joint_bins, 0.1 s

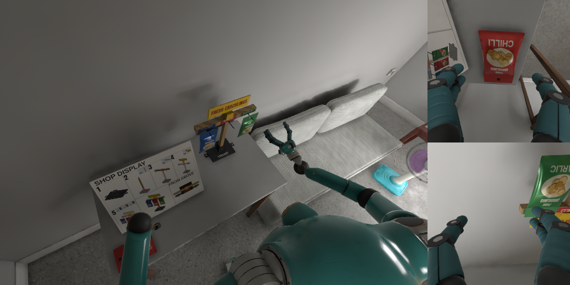R joints 40 40 -48 92 -84 -35 38, 622 -118 214, 89 35 28, -37 93 -1, 112, tips 0 -65 146, 12 64 147, -12 64 147. L joints -27 61 31 119 54 -98 24, 187 591 92, -8 26 -96, -94 -35 -1, 120, tips 0 69 146, 12 -68 147, -12 -68 147. Torso joints 468. Base. Camera 43 382 968, 56 -16 -81, -16 -98 9

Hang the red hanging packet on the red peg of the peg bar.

128 128 128 128 128 128 128 226 128 128 128 128 128 128 128 128 128 130 125 120 122 122 135 126 224 128 128 128 128 129 128 128 128 128 128 128 128 128
